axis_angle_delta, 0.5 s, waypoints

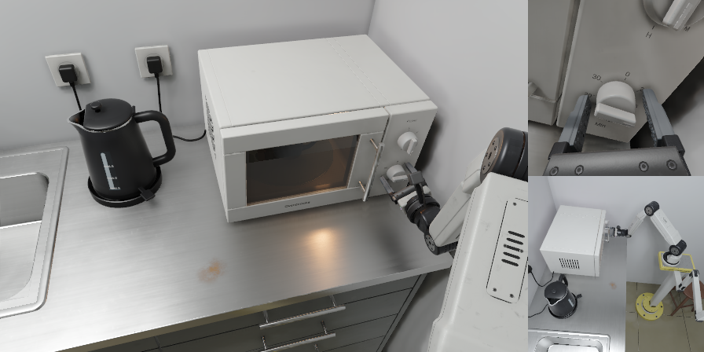R 619 -253 97, 100 0 -1, 1 -87 50, 55. Camera 70 226 724, 69 -19 -70, -25 -97 2

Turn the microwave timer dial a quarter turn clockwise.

position: -1.9 0.1 0.2; rotation: 0.27 -0.96 0.00 0.5; gripper: 5.8
